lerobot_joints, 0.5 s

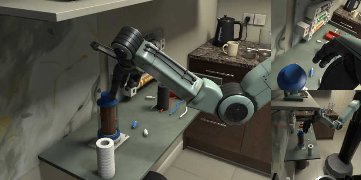R joints -3 38 87 -44 -112 90, 721 -114 233, 31 -7 -95, -23 -97 0, 77, tips 19 8 149, 31 104 150, 8 104 150, -14 48 80. Torso joints 759. Camera 511 745 646, 16 -89 -42, -98 -17 0
{"j1.pos": -2.6, "j2.pos": 38.2, "j3.pos": 87.2, "j4.pos": -44.3, "j5.pos": -111.9, "j6.pos": 89.9, "grip.pos": 67, "thumb_x.pos": 19.4, "thumb_y.pos": 7.8, "thumb_z.pos": 148.8, "index_x.pos": 31.0, "index_y.pos": 104.1, "index_z.pos": 150.2, "middle_x.pos": 8.1, "middle_y.pos": 104.5, "middle_z.pos": 149.9, "ring_x.pos": -13.6, "ring_y.pos": 48.4, "ring_z.pos": 80.2, "t1.pos": 758.6}

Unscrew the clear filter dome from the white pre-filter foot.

{"j1.pos": -0.4, "j2.pos": 50.6, "j3.pos": 62.5, "j4.pos": -40.5, "j5.pos": -113.2, "j6.pos": 87.9, "grip.pos": 52, "thumb_x.pos": 19.5, "thumb_y.pos": 15.3, "thumb_z.pos": 148.8, "index_x.pos": 30.7, "index_y.pos": 95.1, "index_z.pos": 150.2, "middle_x.pos": 8.1, "middle_y.pos": 94.4, "middle_z.pos": 149.9, "ring_x.pos": -13.6, "ring_y.pos": 48.2, "ring_z.pos": 80.5, "t1.pos": 758.6}
